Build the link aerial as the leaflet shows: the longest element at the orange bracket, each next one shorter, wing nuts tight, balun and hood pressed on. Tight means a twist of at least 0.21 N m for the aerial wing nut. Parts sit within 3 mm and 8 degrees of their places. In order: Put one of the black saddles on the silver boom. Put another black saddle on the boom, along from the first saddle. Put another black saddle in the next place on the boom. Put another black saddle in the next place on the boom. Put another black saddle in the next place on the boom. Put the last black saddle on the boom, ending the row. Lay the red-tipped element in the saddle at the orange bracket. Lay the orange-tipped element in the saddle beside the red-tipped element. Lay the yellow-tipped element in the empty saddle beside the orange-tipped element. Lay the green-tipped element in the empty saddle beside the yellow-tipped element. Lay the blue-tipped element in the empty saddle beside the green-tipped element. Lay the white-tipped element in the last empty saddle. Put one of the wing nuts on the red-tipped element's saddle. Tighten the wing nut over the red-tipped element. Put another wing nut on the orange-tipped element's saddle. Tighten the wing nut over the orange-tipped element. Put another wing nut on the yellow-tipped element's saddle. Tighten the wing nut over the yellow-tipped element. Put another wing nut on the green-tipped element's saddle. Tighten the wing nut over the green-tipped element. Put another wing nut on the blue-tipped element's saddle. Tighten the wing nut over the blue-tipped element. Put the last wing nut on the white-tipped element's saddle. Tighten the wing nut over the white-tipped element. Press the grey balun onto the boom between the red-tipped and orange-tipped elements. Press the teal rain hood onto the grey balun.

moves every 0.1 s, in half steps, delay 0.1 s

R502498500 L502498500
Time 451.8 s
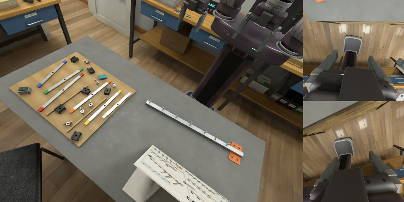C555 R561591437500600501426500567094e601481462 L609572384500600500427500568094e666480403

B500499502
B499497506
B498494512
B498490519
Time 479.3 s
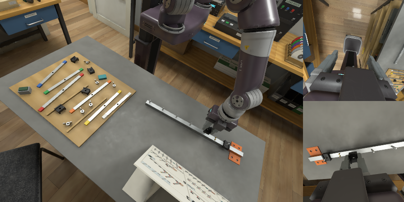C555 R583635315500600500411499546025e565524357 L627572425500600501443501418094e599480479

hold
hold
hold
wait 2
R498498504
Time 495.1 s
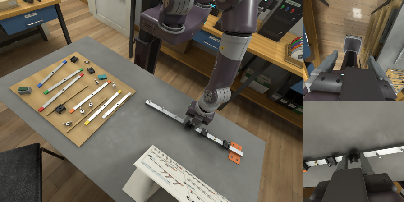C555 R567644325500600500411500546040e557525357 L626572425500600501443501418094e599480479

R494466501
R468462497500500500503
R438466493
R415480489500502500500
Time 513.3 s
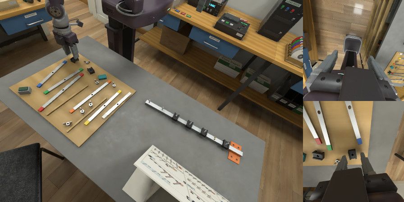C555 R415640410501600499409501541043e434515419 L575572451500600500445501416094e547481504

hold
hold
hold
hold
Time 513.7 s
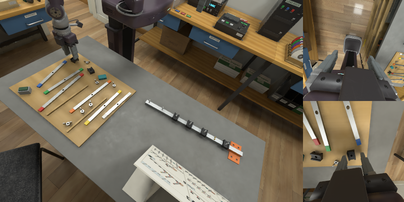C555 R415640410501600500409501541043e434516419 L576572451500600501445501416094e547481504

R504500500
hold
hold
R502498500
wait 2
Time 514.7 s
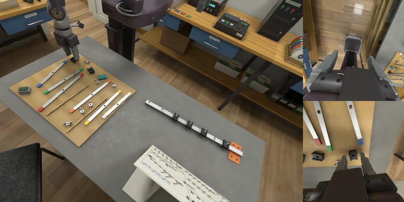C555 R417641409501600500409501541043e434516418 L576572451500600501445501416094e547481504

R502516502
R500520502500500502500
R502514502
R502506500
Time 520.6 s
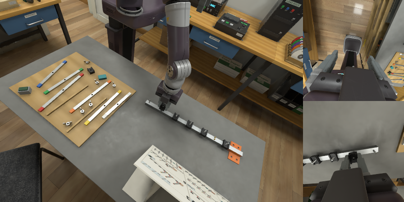C555 R535638341500600500411500546025e516526382 L576572450500600501445501416094e547481504

R498506504
R500506504
R500508504
R498508502
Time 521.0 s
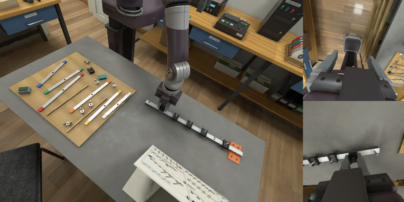C555 R535640342500600500411500546025e516528381 L576572450500600501445501416094e547481504

R498508502
R500508502
R500508502
R500506502
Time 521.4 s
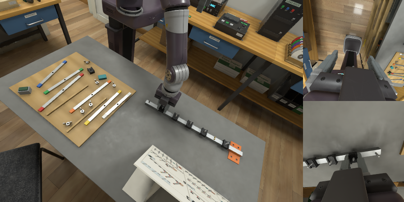C555 R535643341500600500411500546025e517530381 L576572450500600501445501416094e547481504

R500506502
R500506502
R500506504
hold
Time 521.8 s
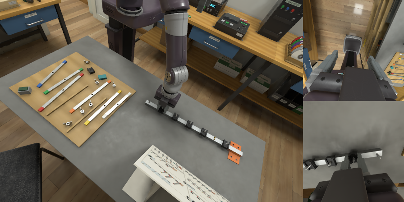C555 R535644341500600500411500546025e517531380 L576572451500600501445501416094e547481504

hold
hold
R500498502500500500500
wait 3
R500498502500500500515
hold
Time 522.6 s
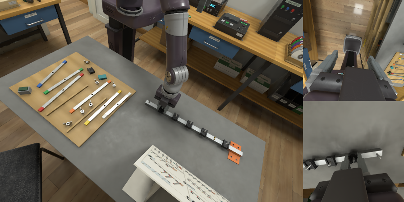C555 R535644341500600500411500546025e517531380 L576572451500600501445501416094e547481504

hold
hold
R500492504
R498476504
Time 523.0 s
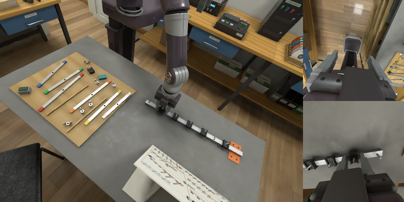C555 R535644341500600500411500546040e517532380 L576572450500600501445501416094e547481504

R487464511500498500500
R458462525500490500503
R428470540500482500500
R412482549500472500500
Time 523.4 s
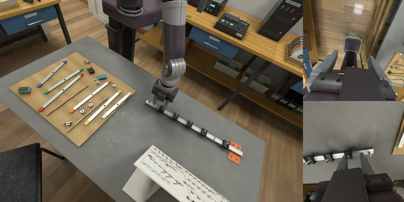C555 R529638345500600500409500541043e514525382 L576572450500600501445501416094e547481504

R405494554500464500500
R403500554500462502500
R403500554500462502500
R401498554502462502500
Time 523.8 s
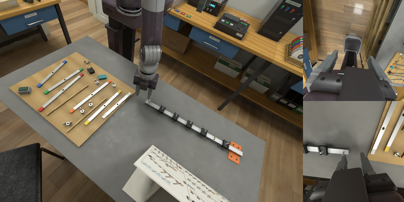C555 R509637356501600499401501516043e503516386 L576572450500600501445501416094e547481504

R403498556502462504500
R403500556500462504500
R403500554500462502500
R403500554500462502500
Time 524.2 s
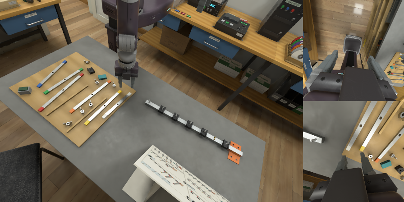C555 R488636367501600499401500487043e489512388 L576572451500600501445501416094e547481504

R401500556502462502500
R401498554502462502500
R403498554500462502500
R401500556500462504500
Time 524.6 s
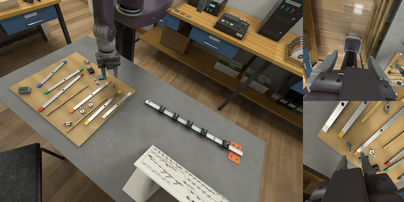C555 R467636379501600500409501460043e473511393 L576572451500600501445501416094e547481504

R405502556500464504500
R413504551502470502500
R424506542502476500500
R445512530500486500500
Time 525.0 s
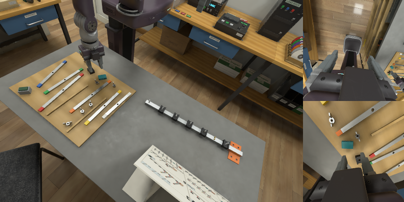C555 R448637390500600500421500438043e457510399 L576572451500600501445501416094e547481504

R468514519500494502500e478518518 Le500500498
R487510511e491514509
R498504504e498508502
Re500504500
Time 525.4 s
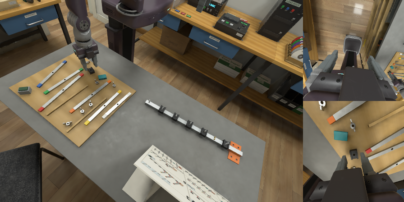C555 R443640393500600500424500435043e451513403 L576572451500600501445501416094e547481504

hold
hold
hold
hold
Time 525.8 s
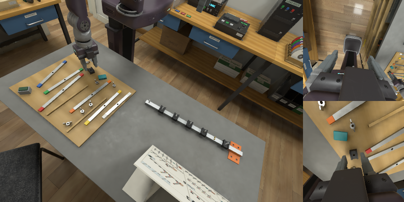C555 R443640393500600500424500435043e451514403 L576572451500600501445501416094e547481504

hold
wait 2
R500506500
R500514500
R500520502
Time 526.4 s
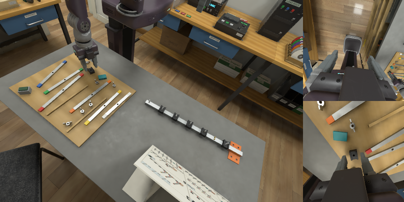C555 R443641393500600500424500435043e451514403 L576572451500600501445501416094e547481504

R500520502e496522498 Le500498500
R500514502e502516504 Le500496500
R500506500e502508502
Re500504500
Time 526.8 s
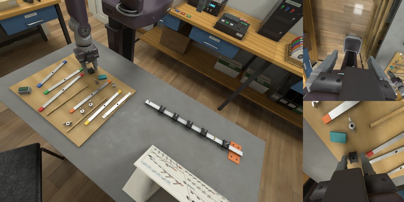C555 R442645393500600500424500435043e450518402 L576572451500600500445501416094e547481504

hold
R502498502500500500460
R500498502500500500460
R500498502500500500475
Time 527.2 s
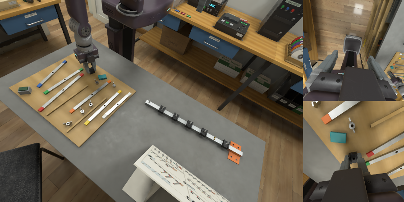C555 R442645393500600500424500435025e450519402 L576572451500600501445501416094e547481504

hold
R502494502
R502480502
R506462499
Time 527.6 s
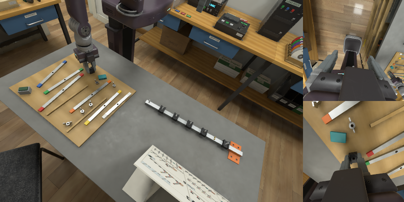C555 R442645393500600500424500435025e450518402 L576572451500600501445501416094e547481504

R525452488500508500500
R548450476500516500500
R567466465500526498500
R578486460498534498500
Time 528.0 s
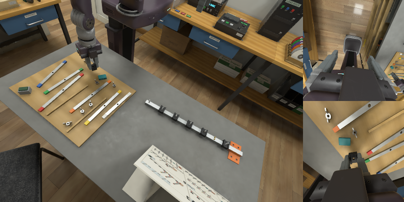C555 R447636390499600500420499440025e458510404 L576572451500600501445501416094e547481504

R582496457498536498500
R582498457500536498500
R582500459500536496500
R582498461498536496500
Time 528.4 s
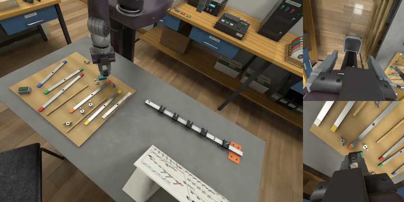C555 R466634379499600501406499466025e471509398 L576572450500600501445501416094e547481504

R582498459498538498500
R582498459498538498500
R582498459498536498500
R580498458498536498500
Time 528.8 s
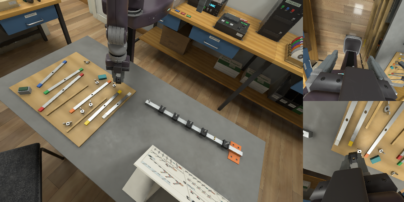C555 R483634370499600500400499493025e483510393 L576572451500600501445501416094e547481504

R580498458500536496500
R582498459500536496500
R582500459498538498500
R580500460498536498500
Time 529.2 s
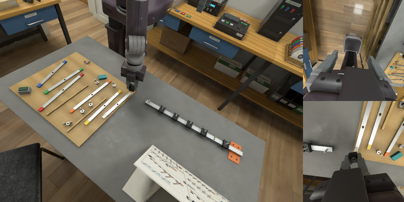C555 R500634360499600500402499521025e494512390 L576572450500600501445501416094e547481504

R575498462500534498500
R571500466500530498500
R556504473498518498500
R540506481498510498500
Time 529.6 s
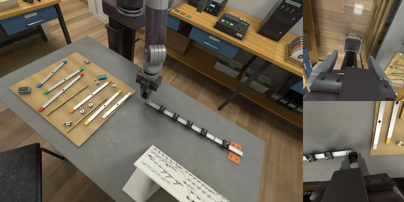C555 R515634352499600500410499543025e504517387 L576572450500600501445501416094e547481504

R521504492
R506502499
hold
hold
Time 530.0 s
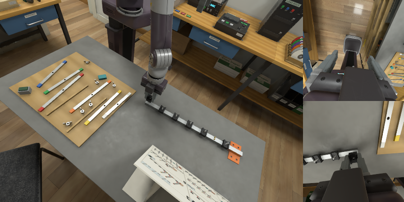C555 R519636350500600500411500546025e507519386 L576572451500600501445501416094e547481504

hold
hold
hold
R498498504
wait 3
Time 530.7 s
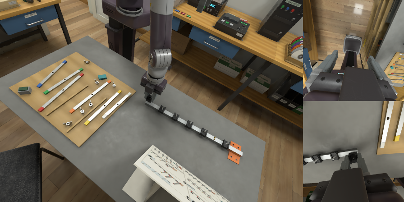C555 R519636350500600500411500546025e507519386 L576572450500600501445501416094e547481504

R500500502
R500504504
R500506504
R500506504
R500506504
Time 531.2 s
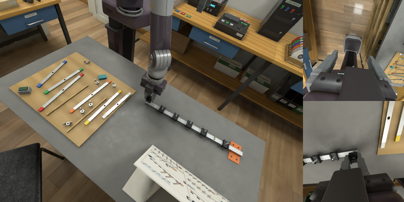C555 R519637350500600500411500546025e507520386 L576572450500600501445501416094e547481504

R500508504
R500508502
R500508502
R500508502
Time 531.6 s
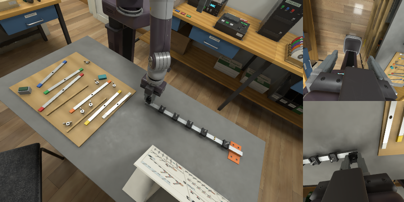C555 R519639350500600500411500546025e507521385 L576572451500600501445501416094e547481504

R500506502
R500506504
R500508504
R500508502
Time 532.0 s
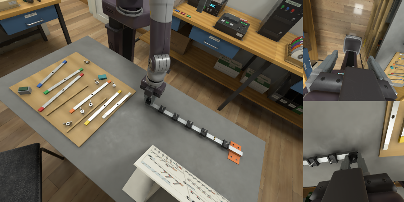C555 R519641350500600500411500546025e508523384 L576572450500600501445501416094e547481504

R498506502
R498506502
R500508502
R500508504
